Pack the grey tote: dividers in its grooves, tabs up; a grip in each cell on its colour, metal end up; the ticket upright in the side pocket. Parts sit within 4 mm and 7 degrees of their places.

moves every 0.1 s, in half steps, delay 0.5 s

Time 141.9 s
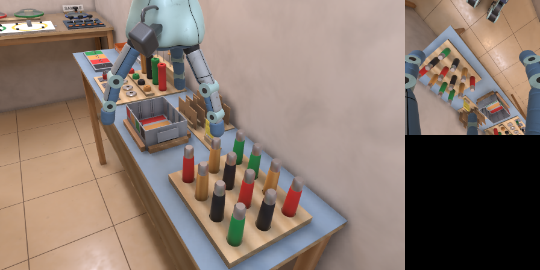C535 R489550335500600500420500560142t500418647i571541647m429541647e443484260

hold
B501501500
B504505500
B508510500
B512515500
B516520500
B520525500
B523528501
B525531501
B526533500
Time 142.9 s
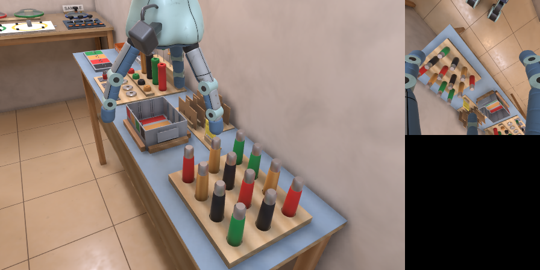C535 R488550337500600500420500560142t500418647i571541647m429541647e443484263

B528535500
B529537501
B530538501
B530537500
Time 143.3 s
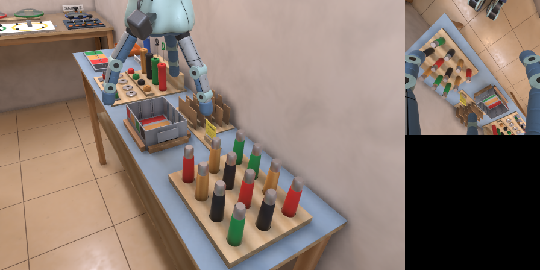C535 R485550350500600500420500560142t500418647i571541647m429541647e439484275

B529536500
B528534500
B525532501
B523529501
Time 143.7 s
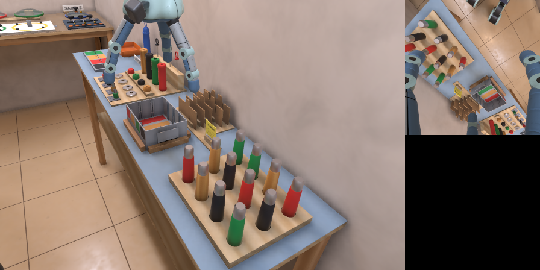C535 R480550368500600500420500560142t500418647i571541647m429541647e435484294

B520525500
B517521500
B514517500
B510512500
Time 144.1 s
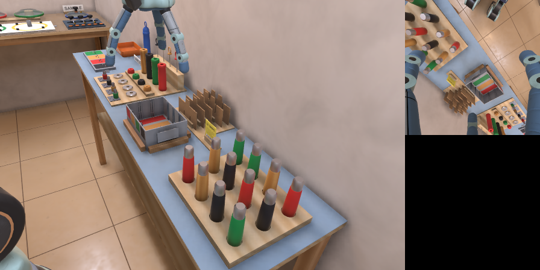C535 R475551388500600500420500560142t500418647i571541647m429541647e430484313

B506508500
hold
hold
hold
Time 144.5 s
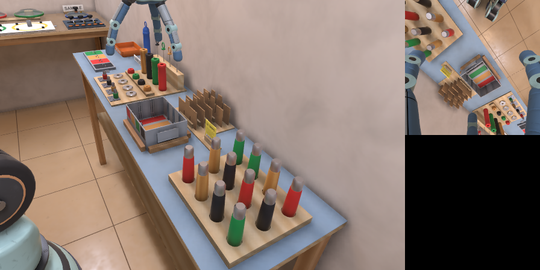C535 R471551402500600500420500560142t500418647i571541647m429541647e426484327

hold
hold
hold
hold
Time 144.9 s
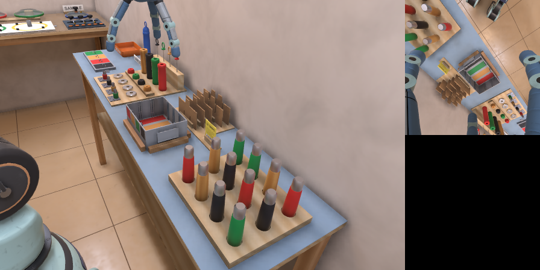C535 R470551407500600500420500560142t500418647i571541647m429541647e425484332

R504502505500504500500t500508500i493496500m507496500
R508502512500508500500t500512500i490494500m510494500
R514506522500514500500t500511500i490495500m510495500
R519508529500522500500t500508499i491495499m509495499
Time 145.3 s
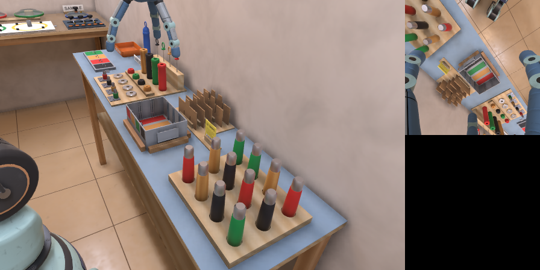C535 R470551407500600500420500560142t500418647i571541647m429541647e425484332

R523512534500526500500t500506500i491495500m509495500
R525514535501526502500t500505500i491494500m509494500
R526516537503526501500t500506500i490494500m510494500
R525516535502526499500t500507500i490494500m510494500
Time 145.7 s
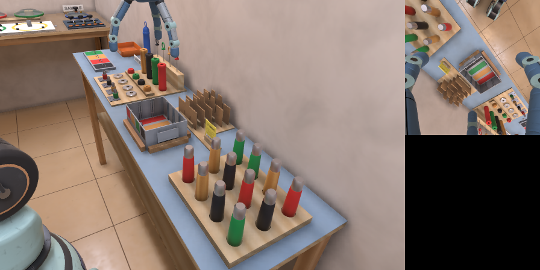C535 R471551408500600500421500562132t500426647i564537647m436537647e426484333

R523516534502526499500t500508500i490494500m510494500
R524518536502526499500t500508500i490494500m510494500
R524520536500526500500t500508500i490494500m510494500
R523520534500528500500t500508500i489494500m511494500
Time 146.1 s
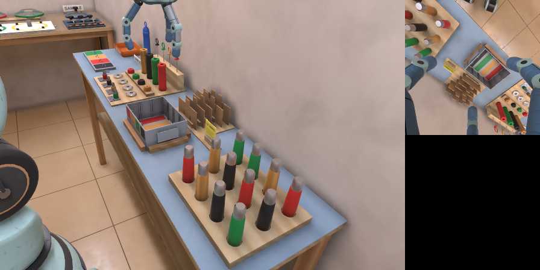C535 R476553415500600500434500575109t500435647i553531647m447531647e430485341

R523522534502528499500t500509500i489494500m511494500
R523524534502526499500t500511500i489494500m511494500
R522524532502526499500t500512500i489494500m511494500
R522524532502528499500t500512500i489494500m511494500
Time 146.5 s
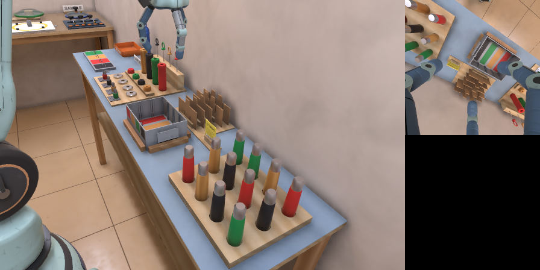C535 R481557423500600501450499586085t500444647i541524647m459524647e435488348

R522524532503526501500t500512500i489494500m511494500
R522526532503526501500t500513500i495497500m505497500
R522526531500526500500t500513500i496497500m504497500
R520526531500526500500t500510500i498499499m502499499
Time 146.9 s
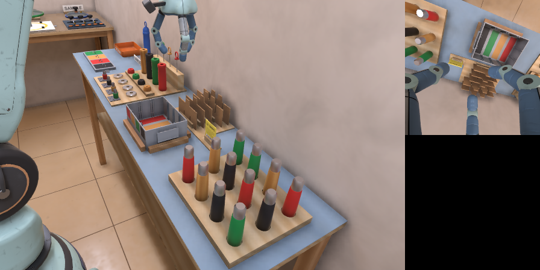C535 R486562430500600501468499595058t500455647i529517647m471517647e440491356

R520528531502528499500t500505498i490494496m510494496
R522530531502528499500t500504500i499499500m501499500
R522530531502526499500t500506498i493496497m507496497
R520528531502526499500t500502501i504502502m496502502
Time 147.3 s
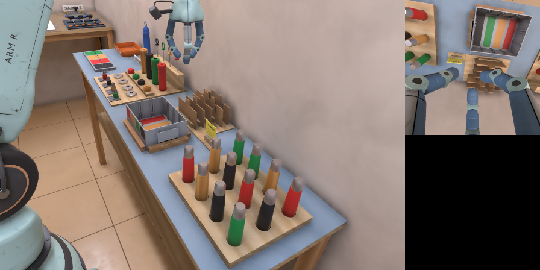C535 R490567438499600502488498599030t500471647i517510647m483510647e444495363

R519530529502528499500i503502501m497502501
R519530529500528500500
R519530529500526500500
R519532529502526499500
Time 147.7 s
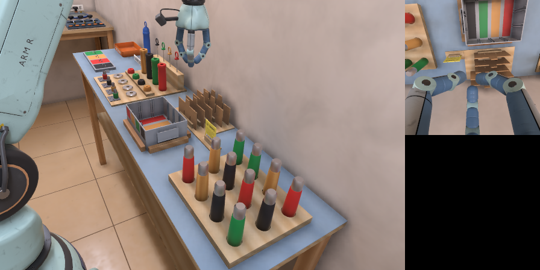C535 R495573444500600503509497600015t500481646i512507645m488507645e448500369

R521532529501526497500
R520534527501526497500
R518534527502526499500
R518534527502528499500
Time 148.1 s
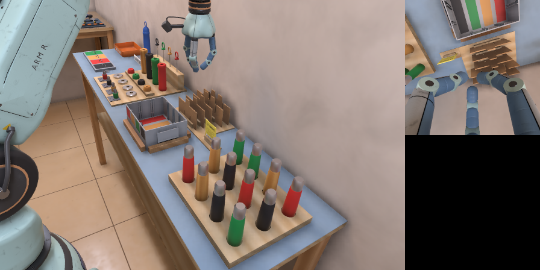C535 R499579451501600503529497596017t500483647i514508646m486508646e452506376

R518534526502528499500
R518534526502526499500
R517534524500526500500
R517538524500528500500
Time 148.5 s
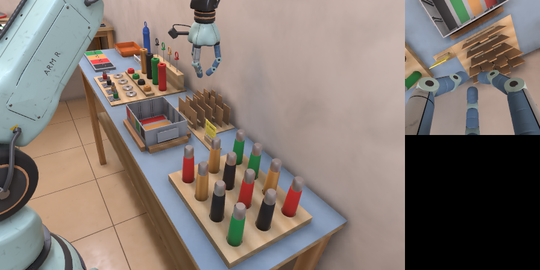C535 R503587457502600503547496588018t500483647i515509647m485509647e456512382

R517538524501526497500
R516538520501526497500
R515536518502526499500
R514534514502522499500
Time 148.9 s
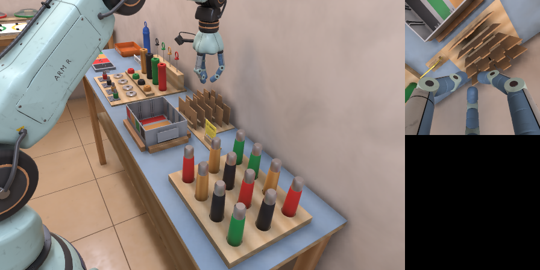C535 R507594463503600504564496577018t500483647i515509647m485509647e459520387

R510526509500516500500
R504518505500512500500
R503508503
hold
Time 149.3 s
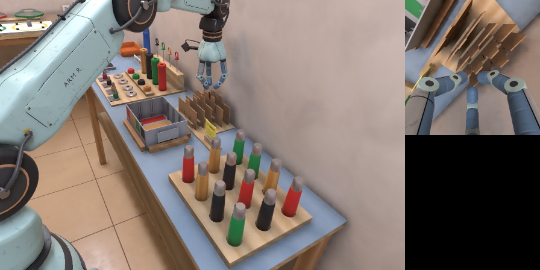C535 R510602468504600503578495563018t500483647i515509647m485509647e462528392

hold
hold
R503522501
R505542502t500506500i496498500m504498500
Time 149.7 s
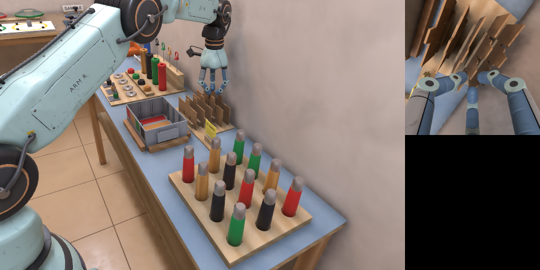C535 R512608470504600503586495551018t500483647i515509647m485509647e464534395

R503542503
R500526500t500506500i496497500m504497500
R500512500t500506500i495497500m505497500
Rt500506500
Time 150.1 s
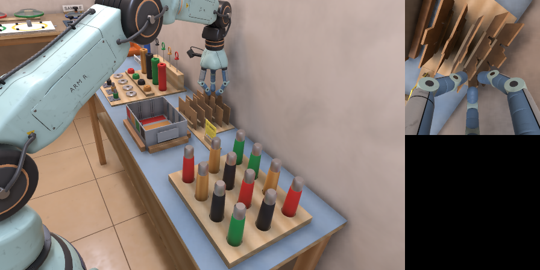C535 R513609470505600503586495551018t500483647i515509647m485509647e464534395

Rt500500499i495497500m501500500
Rt500499499i494496499
Rt500503499i497497499m502498499
Rt500513495i489493492m512492493
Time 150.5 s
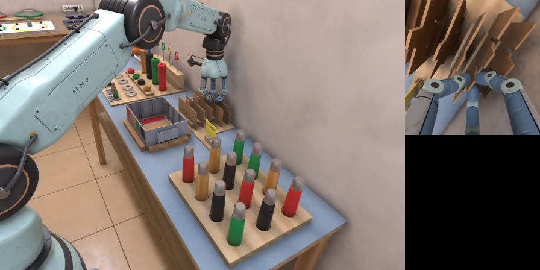C535 R513616470504600503586495551009t500489647i511507647m489506647e465537396

Rt500521489i480487484m522487485
Rt500525484i474483477m527483478
R500498500
R500486500t500523485m524484479
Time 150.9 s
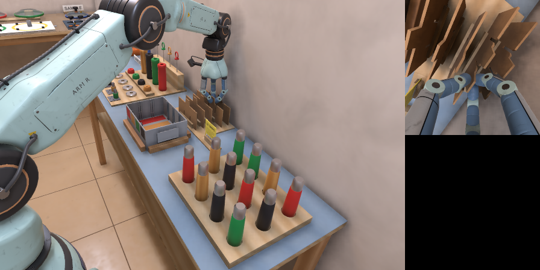C535 R513616471504600503586495551005t500489647i507505648m490506647e465537396

R500468500i476483479m524484480
R497442499
R494420496
R483410489501500502500
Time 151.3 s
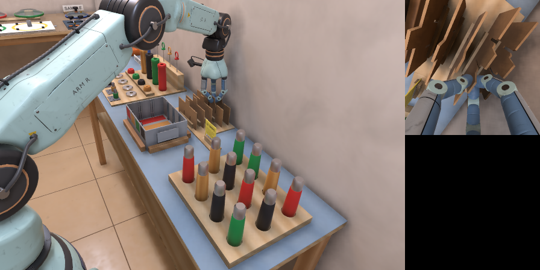C535 R513616471504600503586495551000t500492647i505505646m494505646e465537396

R471412483
R452424473499500504500
R433442462
R422468454
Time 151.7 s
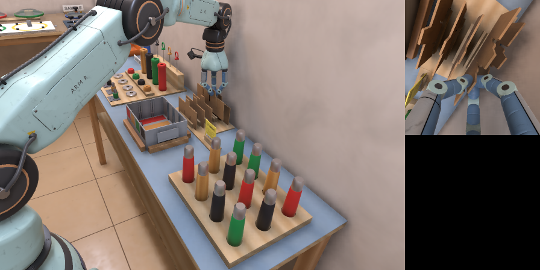C535 R513607470505600503586495551000t500492647i505505646m494505646e464535395

R416488449499500503500
R414506450499500504500
R415516452
R417520451499500504500
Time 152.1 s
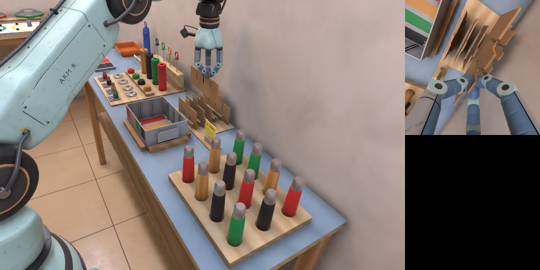C535 R505590466502600503586496551000t500492647i505505646m494505646e460523390

R416522449
R421522452499500504500
R428522458
R447522470
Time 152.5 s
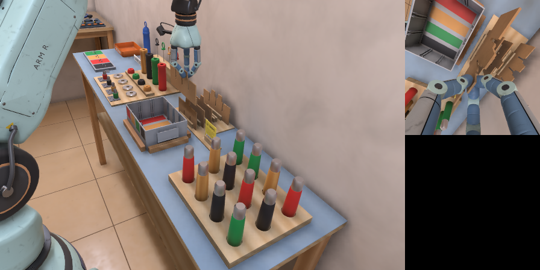C535 R487588455501600504586497551000t500492647i505505646m494505646e449506378

R471518483501500502500
R488510491
hold
hold
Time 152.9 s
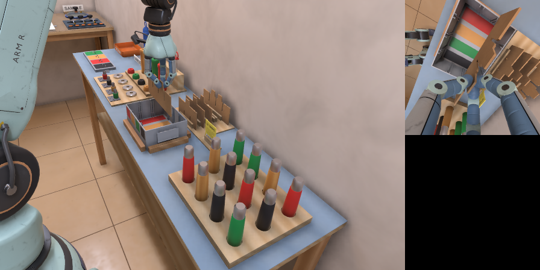C535 R469593444499600504586499551000t500492647i505505646m494505646e441497368

hold
R498506501499500503500
R499510503
R499512503
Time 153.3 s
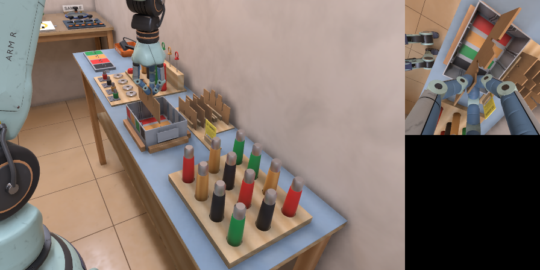C535 R464596441498600504586499551000t500492647i505505646m494505646e438494364

R500512500
R501512497
R503510497
R500514500499500498500
R498516501
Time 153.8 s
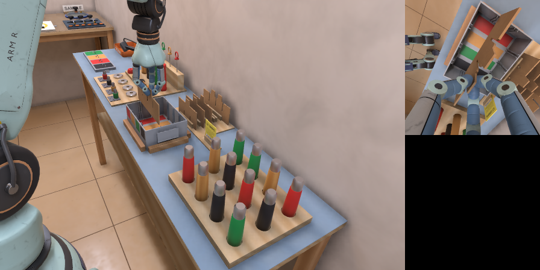C535 R463597441497600504586501551000t500492647i505505646m494505646e439495365

R498512501497500499500
hold
hold
hold
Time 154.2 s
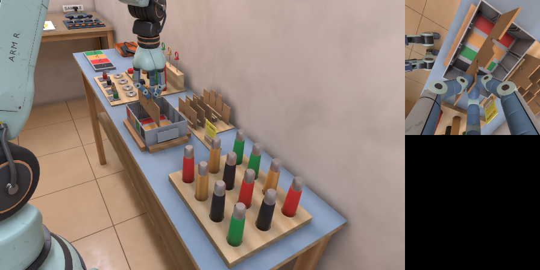C535 R464600440497600504586501551000t500492647i505505646m494505646e439495366

R499510503497500499500
R498524505495500498500
R498534505
R499538503497500499500
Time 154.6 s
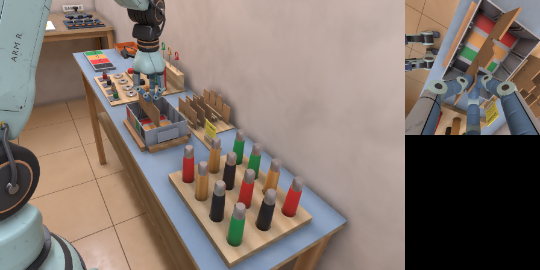C535 R463602441498600502586500551000t500492647i505505646m494505646e439496367

R500540500
R500542500
R500534500
R500526500
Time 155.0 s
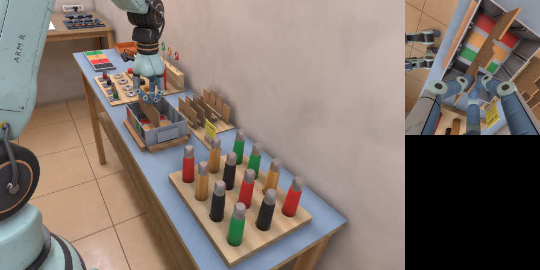C535 R463605441499600500586501551000t500492647i505505646m494505646e440497369

R500516500
R500508500t500518490i481487485m519487486
Rt500506497i493495496m507495496
Rt500499500i501500500m499500500
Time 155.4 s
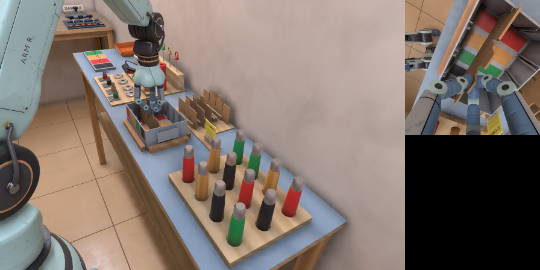C535 R463614441500600499586501551000t500492647i505505646m494505646e441500374

Rt500497500i503501500m497501500
R500500500t500496499i504502499m496502499
hold
hold
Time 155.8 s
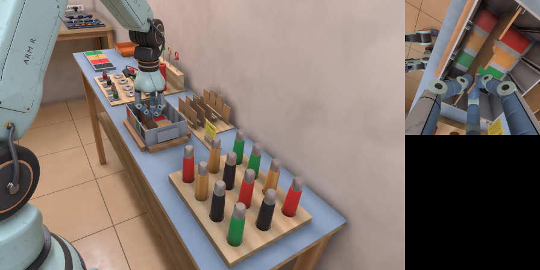C535 R463617441500600499586501551000t500492647i505506646m494506646e442501375

Rt500498500
Ri502500501m499499501
Ri502499501m499499501
Rm499499501
hold
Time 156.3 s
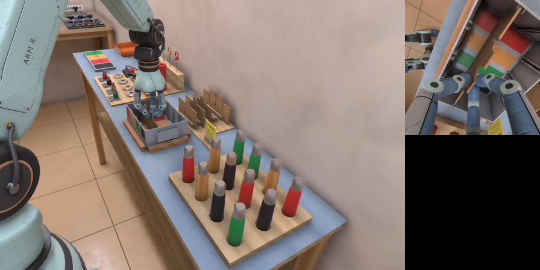C535 R463617441500600499586501551008t500488646i509508646m491508645e442501375

hold
R500486500
R505472502t500497500i504501500m496501500
R526460514502500495500
R550460527506500492500
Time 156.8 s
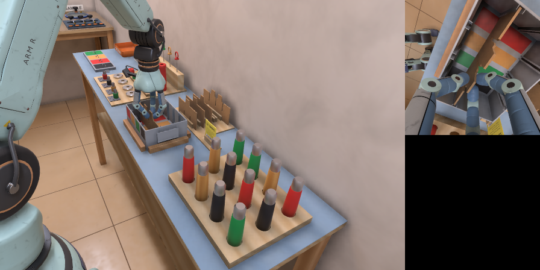C535 R463617441500600499586501551011t500486646i511507647m489507646e442501375

R570468541507500489500
R580482546507500489500
R585492548507500489500
R587496547506500487500
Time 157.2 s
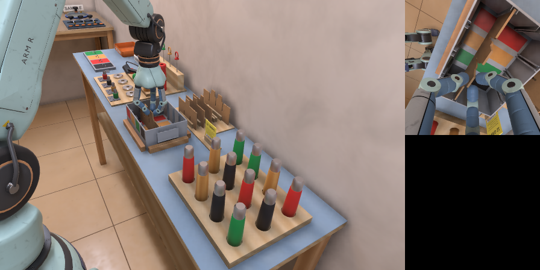C535 R464613442500600500586500551014t500484646i513508647m487507646e441501374

R585500548506500487500
R585502548508500487500
R583502549508500487500
R585502548509500488500
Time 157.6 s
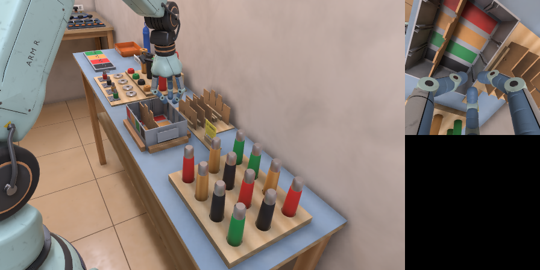C535 R479607451507600504586492551018t500483646i515508647m485508646e444503376

R583504547507500489500
R574506541507500489500
R551510530506500492500
R532510518504500494500
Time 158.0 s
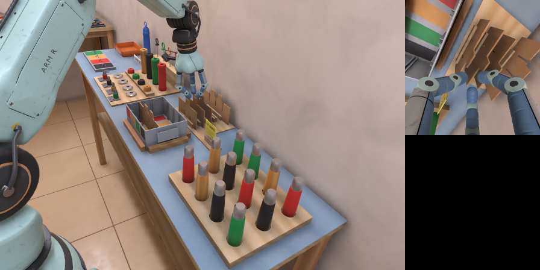C535 R498607462516598509585482550018t500483646i515508647m485508646e451511383

R513506508
R503502503501500497500
hold
hold
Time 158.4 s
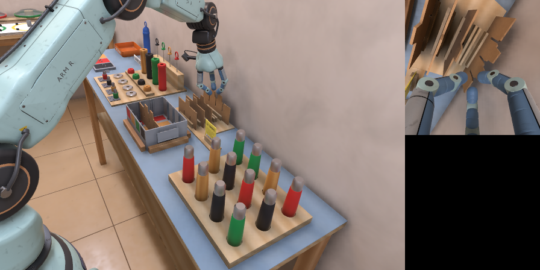C535 R515608471523597513583474549018t500483646i515508647m485508646e458521390

R505508502
R510518505
R508528504
R503530501t500504500i496498500m504498500
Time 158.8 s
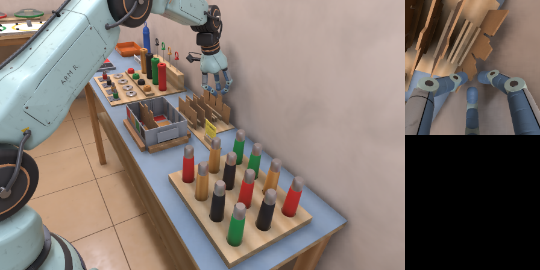C535 R517609473525596514582472549018t500483646i515508647m485508646e460525391

R500524500
R500518500t500504500i495498500m504498500
R500510500t500504500i495498500m504498500
Rt500504500i495497500m504498500
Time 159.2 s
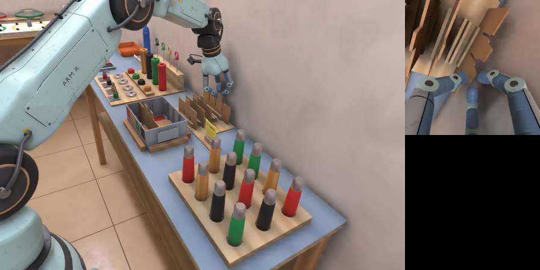C535 R519612474525596514582471549018t500483646i515508647m485508646e460526392

Rt500504500i495497500m505497500
Rt500499500i495496500m505497500
Ri495496499m505496499
Rt500506498i493495496m506496496
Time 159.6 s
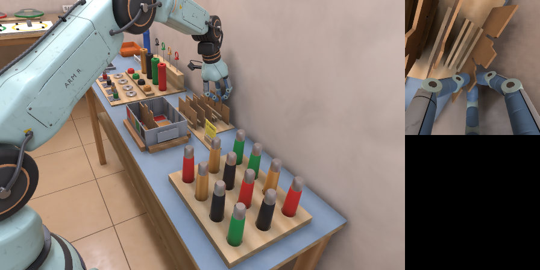C535 R519616474525596514582471549010t500487646i511507647m488507647e461528393

Rt500515493i484490488m516490488
Rt500522488i475485479m524486480
Rt500523486i473484477m526484478
Ri474484477
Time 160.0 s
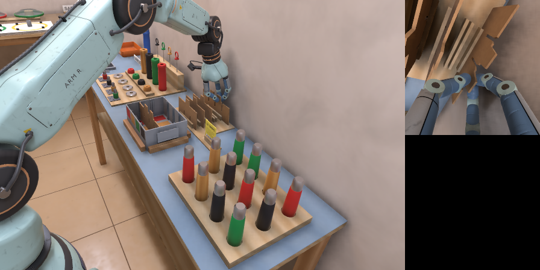C535 R519616474525596515582471549004t500488647i507505648m492505648e461529393

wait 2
R500496500498500505500
R497492499493500511500
R495488498492500513500
R491482493492500513500
